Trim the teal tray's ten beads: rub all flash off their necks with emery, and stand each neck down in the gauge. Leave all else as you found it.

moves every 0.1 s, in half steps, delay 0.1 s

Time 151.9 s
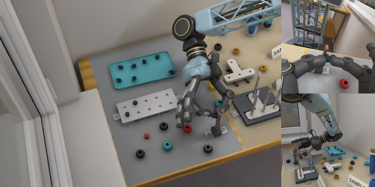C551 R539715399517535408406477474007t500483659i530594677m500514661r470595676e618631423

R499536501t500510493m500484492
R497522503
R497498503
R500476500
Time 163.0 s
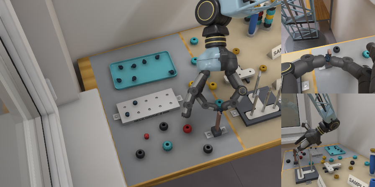C551 R543708400499559419400500501007t500483659i530594677m500513660r470595676e629602412

R499528499
R500530497
R499528499
R500522500
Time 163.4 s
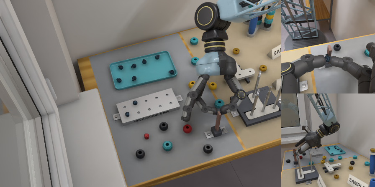C551 R543714400500559419400500501007t500483659i530594677m500513661r470595676e628607414

R503514503
R503500503
R501484501e507494496
R500470500e509486492
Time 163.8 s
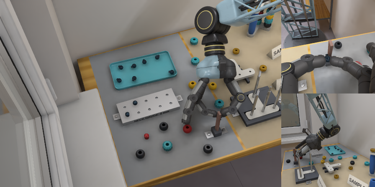C551 R543716400500559419400500501007t500483659i530594677m500513661r470595676e628607414

R500464500
R499468499
R499476499
R500492497
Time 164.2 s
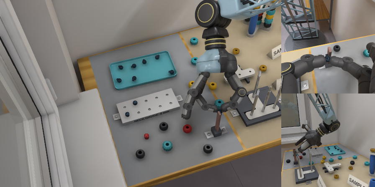C551 R543709400499559419400500501007t500483659i530594677m500513661r470595676e629603412

R499506496
R497520497
R499528499
R499530499
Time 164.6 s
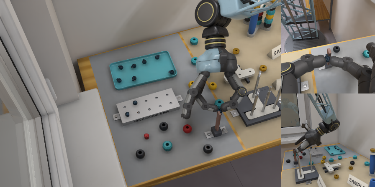C551 R543710400499559419400500501007t500483659i530594677m500513661r470595676e629604412

R499530499
R501522501
R503514503
R503500503
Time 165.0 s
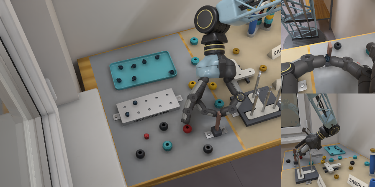C551 R543716400500559419400500501007t500483659i530594677m500513661r470595676e628608414

R501484501
R500470500
R500464500
R500468500
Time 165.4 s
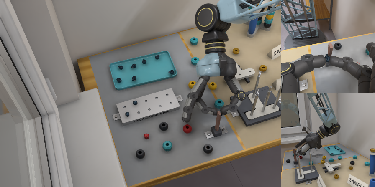C551 R543713400499559419400500501007t500483659i530594677m500513661r470595676e628606413

R501478501
R501488504
R501494504
R500498503
